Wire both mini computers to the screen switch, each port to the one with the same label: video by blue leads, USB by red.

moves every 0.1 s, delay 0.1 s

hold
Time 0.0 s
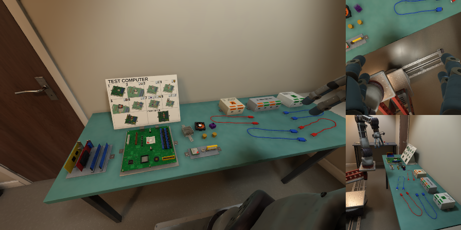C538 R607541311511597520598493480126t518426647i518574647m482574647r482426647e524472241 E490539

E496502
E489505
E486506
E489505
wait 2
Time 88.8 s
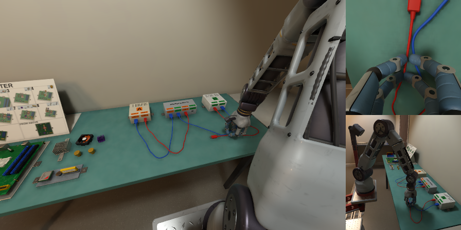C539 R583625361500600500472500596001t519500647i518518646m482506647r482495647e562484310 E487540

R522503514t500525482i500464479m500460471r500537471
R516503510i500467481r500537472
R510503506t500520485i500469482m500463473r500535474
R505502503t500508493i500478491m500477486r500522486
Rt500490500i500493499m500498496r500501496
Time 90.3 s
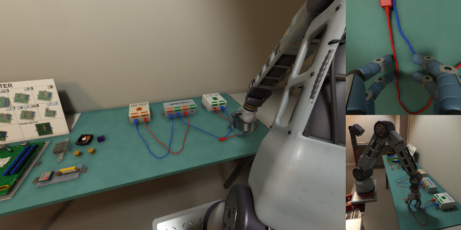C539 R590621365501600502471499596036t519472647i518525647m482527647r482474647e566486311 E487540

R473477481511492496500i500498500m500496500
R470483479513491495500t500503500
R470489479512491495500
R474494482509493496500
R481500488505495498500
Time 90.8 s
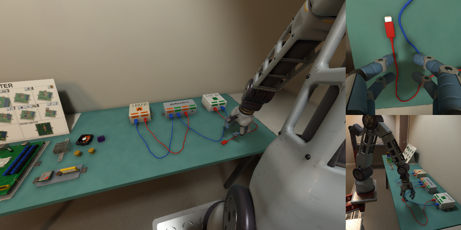C539 R578612357507598521459484590031t519477647i518524647m482524647r482476647e554474291 E487540

R489503494
R496502498500499500500
hold
R500500500
hold
R502502500499500500500t500504500i500496500m500496500r500504500
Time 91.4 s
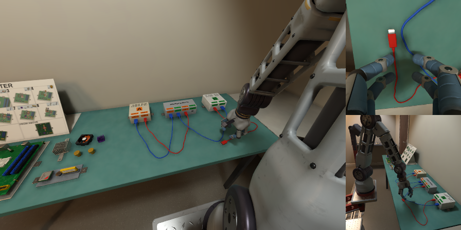C539 R572612353508596525454481587030t519477647i518524647m482523647r482476647e551473287 E487540

R506506499496499501500t500506499i500492498m500492498r500508498
R509512499492498502500t500501500i500498500m500498500r500502500
R508518500486497504500t500501500i500499500m500499500r500501500
R506522500483496504500
R504523501486497504500
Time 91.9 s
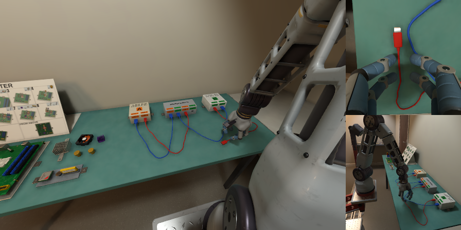C539 R575617353504599514452490587023t519480647i518519647m482519646r482481647e555476294 E487540

R502521501492499503500t500503500i500497500m500497500r500503500
R501516500496500501500t500505500i500494500m500495500r500505500
R500509500t500505500m500495500r500505500
R500505500t500505500i500495500m500495500r500505500
R500505499t500505500i500495500m500496500r500505500
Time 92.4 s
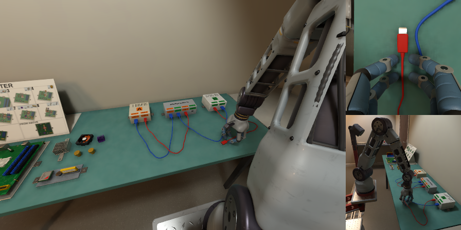C539 R576625353500600500450500587014t519485647i518516647m482516646r482484647e559481306 E487540

Rt500505500i500495500m500496500r500505500
Rt500505500i500496500m500496500r500505500
Rt500505500i500496500m500496500r500505500
Rt500505500i500496500m500496500r500504500
Rt500505500i500496500m500496500r500504500
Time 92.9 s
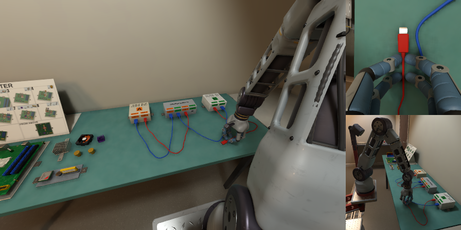C539 R576625353500600499450501587002t519491647i518510646m482510646r482490646e559481306 E487540

R500505499t500505499i500501500m500496500r500504500
R502504495501500500500t500501499m500496500r500505500
R504504491m500495500r500505500
R505504489t500499500r500505500
R504504491t500497500i500498500m500502500r500495500
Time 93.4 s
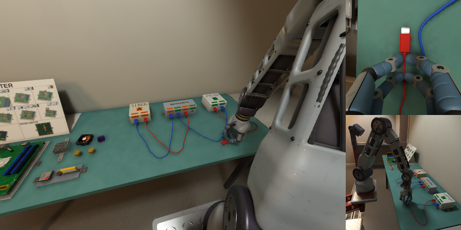C539 R577625351500600500450500587002t519493646i518511647m482508647r482495647e560481305 E487540

Rt500493500i500502500m500506499r500489499
Rt500492500i500504500m500508499r500486499
R500503498i500505500m500509499r500487499
Rt500495501i500505501m500508500r500490500
Rt500496501i500505501m500506501
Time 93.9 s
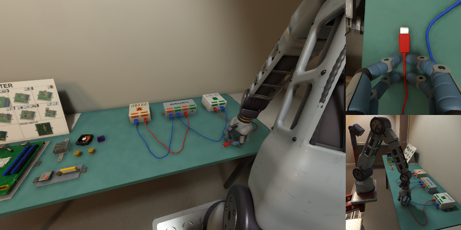C539 R578625349500600500450500587008t518487646i518512646m482514645r482484646e560481304 E487540

R500500499t500491501i500509501m500507501r500493500
R499495499t500487501i500513501m500511501r500491500
R498487498502501499500t500487501i500514501m500512501r500496501
R496476496507502497500t500496500i500506500m500503500r500500501
R492471493512504496500t500501500i500499500m500498500r500503501
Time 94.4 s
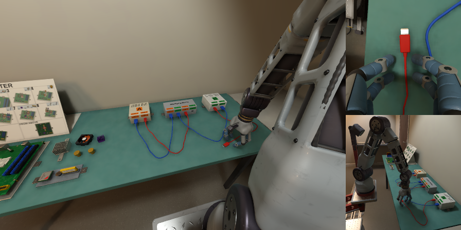C539 R578624348500600500450500587028t518477647i518522647m482524646r482474646e559479301 E487540

R488473489513505496500t500504500m500496500
R487481488511505497500m500497500r500502500
R490491490507503498500
R494499494503502499500
R497502497501501500500
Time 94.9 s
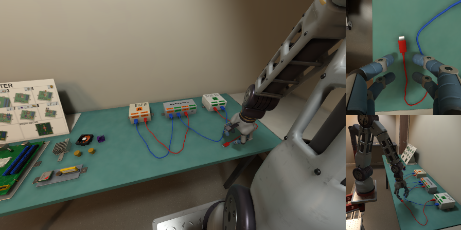C539 R573611344507598519457486589030t518477647i518523647m482524646r482477647e551471282 E487540

R499501499
hold
hold
R501506503498498500500
R501512507495497501500
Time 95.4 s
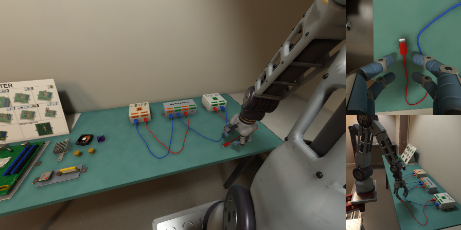C539 R572612343507598520457485589029t518477647i518523647m482523646r482477647e550471281 E487540

R501517509489495503500
R501520509486493505500
R501523507488494504500
R501521504492497503500t500503500i500498500m500499500r500502500
R500516502t500506500i500495500m500495500r500505500
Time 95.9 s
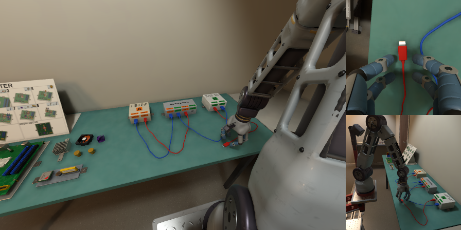C539 R573621347501600503450498586029t518477647i518523647m482523646r482477647e556477298 E487540

R500510501t500509500i500491500m500492500r500508500
Rt500506500i500489500m500489500r500511500
Rt500506499i500495500m500490500r500505500
R500500499t500501500i500499500m500496500r500505500
R500495499501500499500t500502499i500498499r500501499
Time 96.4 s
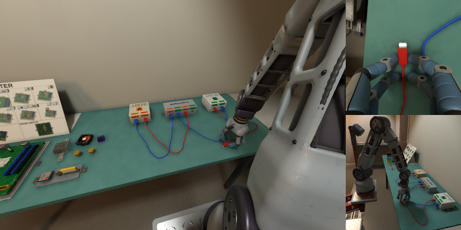C539 R573625347500600500449500586014t518485647i518515647m482514646r482486647e558480303 E487540

R500487499505500498500t500515493i500478490m500483491r500520491
R499482499509500497500t500527485i500462477m500466478r500535478
R500482499509500497500t500532480i500456469m500462472r500538472
R500485499507500497500t500531482i500458472m500468477r500532477
R500491500
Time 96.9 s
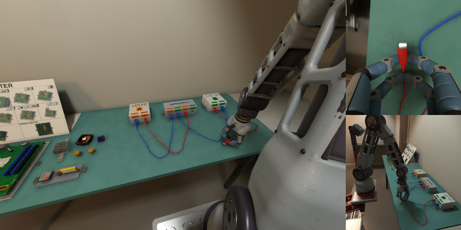C539 R573619347503599510449493586010t518487646i518513646m482505642r482495642e554475294 E487540

hold
Rt500529483m500469478r500531478
hold
R499500501t500532480i500455468m500465474r500534474
R494496506501503501500t500534478i500453464m500463471r500537471
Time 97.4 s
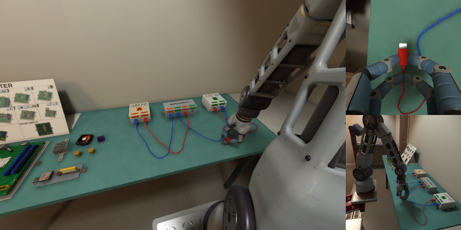C539 R573616347505599513449492586010t518488646i518514646m482505642r482496642e553474291 E487540

R488493512502508501500t500535477i500452463m500463470r500537470
R482491518505517502500m500463470
R478491522508526504500
R477492522509532507500
R478494521508533508500
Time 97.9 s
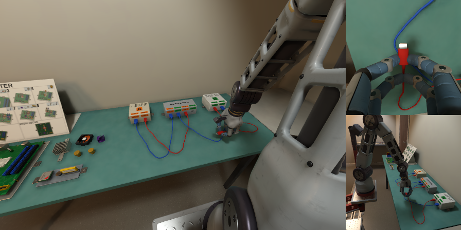C539 R564612355505598520477482596009t518488645i518514646m482505642r482496642e550473290 E487540

R479496520506534509500
R480498520505535510500
R480499520504535511500
R480499519504534511500
R481500519503534511500
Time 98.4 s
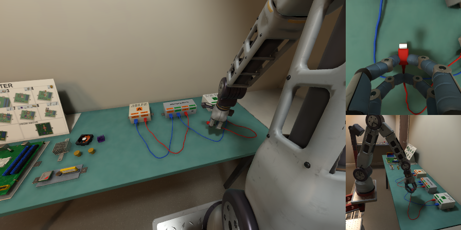C539 R554611365503596526535474590009t518488645i518514646m482505642r482496642e546474292 E487540

R481501520502534511500
R480503522499534511500
R480504523494533510500
R480506525487531507500
R481508527482527504500
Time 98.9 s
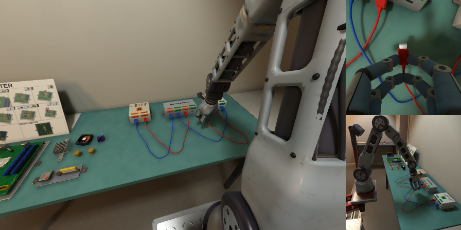C539 R542612378500598521587489548009t518488645i518514646m482505642r482496642e543477301 E487540

R482512529482520502500
R484513529485512500500
R489512523492505500500
R494508516
R498503508500500500500
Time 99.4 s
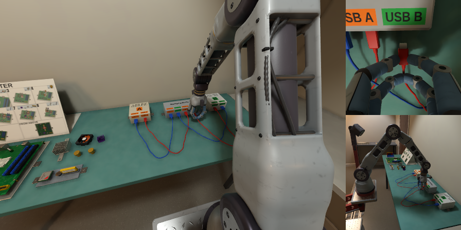C539 R534618390501600497597500525009t518488645i518514646m482505642r482496642e538490322 E487540

hold
hold
hold
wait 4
R500501503499500500500
R500501505
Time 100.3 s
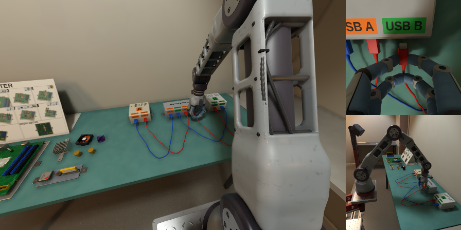C539 R534619392501600497597500525009t518488645i518514646m482505642r482496642e538491324 E487540

R500501505
R500499504
R499500505
R499500506
R498500506
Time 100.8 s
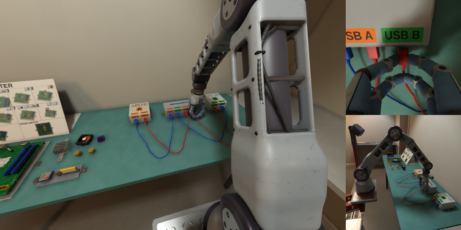C539 R534619394501600496597500525009t518488645i518514646m482505642r482496642e538493326 E487540

R498500507
hold
hold
hold
hold
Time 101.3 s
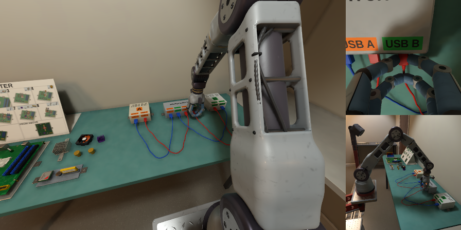C539 R533619396501600495597500525009t518488645i518514646m482505642r482496642e538494327 E487540

R499500505
R498500508
R497500510
R498500509
hold
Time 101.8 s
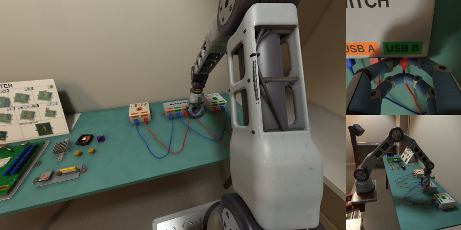C539 R533619397501600495597500525009t518488645i518514646m482505642r482496642e537495328 E487540

hold
R499500502501500500500
R500500498
R501500498
hold
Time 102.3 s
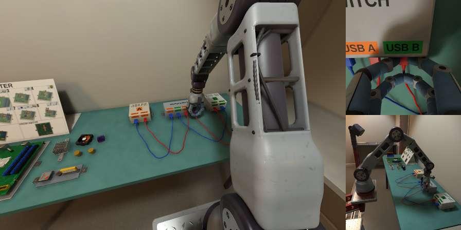C539 R533619397501600495597500525009t518488645i518514646m482505642r482496642e537495328 E487540

hold
R500500501t500531480i500456468m500466474r500534474
R499500502t500517491i500473485m500483490r500517490
Rt500498499i500498498m500507502r500493502
R500500501t500491501i500508501m500517504r500483504
Rt500490501i500509501
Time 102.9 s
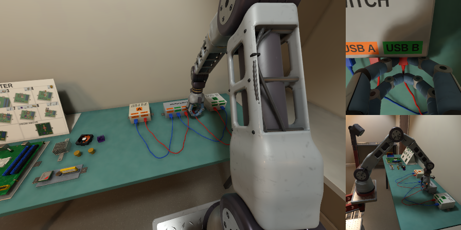C539 R533619397501600495597500525013t518486645i518515646m482507643r482493643e537495328 E487540

R500500500t500491502i500509502
R500499499t500497501i500504501m500505501
R500498499t500501500i500501500
R501491497i500499499
R501483495
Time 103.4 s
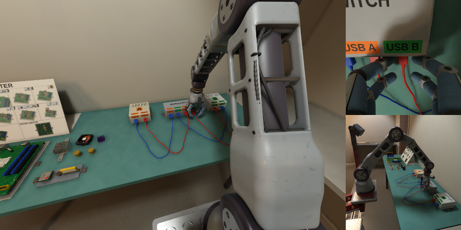C539 R533619397501600495597500525029t518478647i518523647m482521646r482479646e537494328 E487540

R503470488504500500500i500499500
R505460480508500500500t500498500i500502500m500502500r500498500
R507455473513500500500t500495500i500505500m500506500r500494500
R507459469517500501500t500491500i500509500m500509500r500491500
R508461465520500501500t500489500i500511500m500511500r500489500
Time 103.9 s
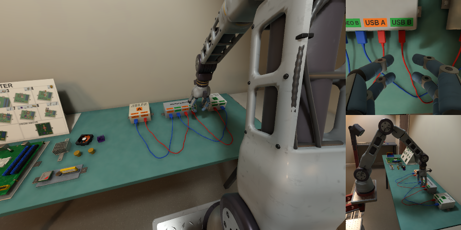C539 R535602389501600507597497525030t518477647i518523646m482523647r482477646e539482310 E487540

R508463464519500501500t500489500i500512500m500512500r500488500
R508466464514500500500t500492500
R508469467508500500500
R506478475504500500500
R504487484
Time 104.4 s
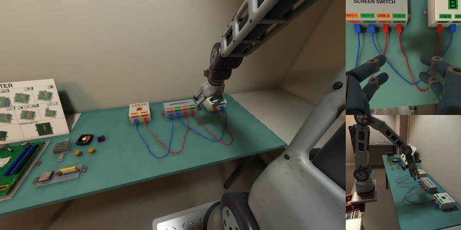C539 R540581371500593536597492523058t518463647i518537646m482537647r482463646e542469272 E487540

R502494493
hold
hold
hold
hold
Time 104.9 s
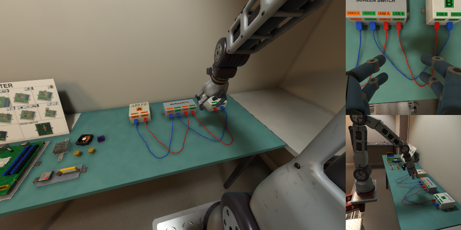C539 R541579368500593536597491523059t518462647i518538646m482538647r482463646e542469265 E487540

hold
hold
hold
hold
hold
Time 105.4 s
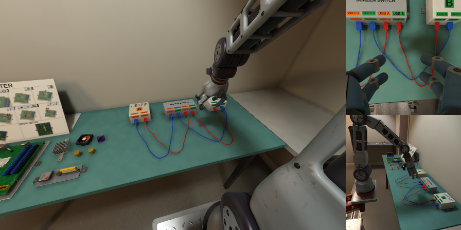C539 R541579368500593536597491523059t518462647i518538646m482538647r482463646e542469265 E487540

done
